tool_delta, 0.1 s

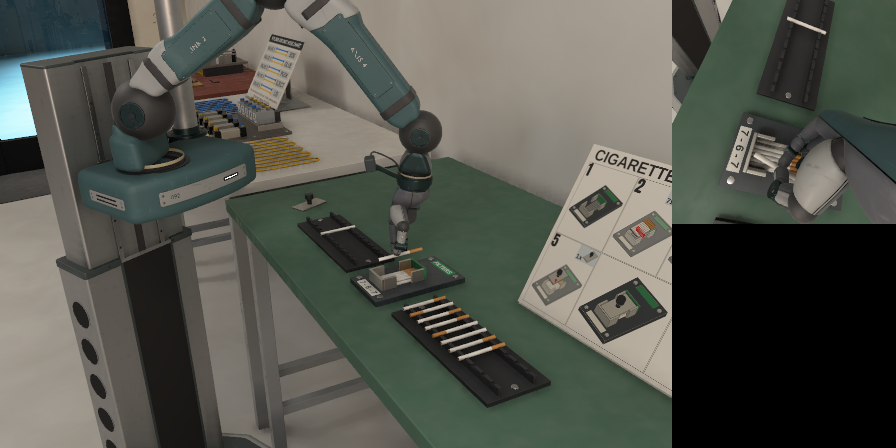R 83 528 1085, -13 80 -59, -5 58 81, 0, tips 18 37 106, 19 53 108, 6 44 69. Base. Camera 590, -2 38 92, 100 6 0

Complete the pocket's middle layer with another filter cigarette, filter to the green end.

R508516496500491480500t501502500i500498499m500500500
